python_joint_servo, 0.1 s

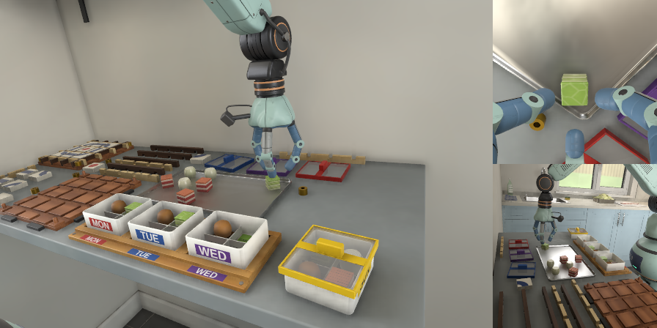R joints -3 36 89 0 48 -21, 538 26 913, -1 0 -100, 91 41 -1, 41, tips 0 -29 147, 25 15 147, -24 14 147. Torso joints 279. Base. Camera 63 -368 1146, 66 67 -34, 68 -73 -11
arm.servo_j([-0.047, 0.626, 1.556, -0.008, 0.833, -0.369])
arm.gripper.move(0.041)
arm.move_thumb(0.000, -0.029, 0.147)
arm.move_index(0.025, 0.015, 0.147)
arm.move_middle(-0.024, 0.014, 0.147)
torso.move(0.279)
base.move(0.000, 0.000, 0.000)

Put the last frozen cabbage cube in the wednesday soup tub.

arm.servo_j([-0.043, 0.651, 1.551, -0.007, 0.813, -0.358])
arm.move_index(0.025, 0.014, 0.147)
arm.move_middle(-0.025, 0.014, 0.147)
